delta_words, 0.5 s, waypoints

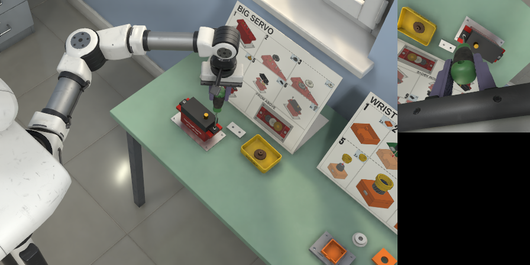R 120 1245 928, 0 100 1, -100 0 3, 31. Camera 1494, 4 84 54, 100 -5 0

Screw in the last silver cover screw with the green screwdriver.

R left 3 up 2 away 2 cw 61 tipleft 1 close 10
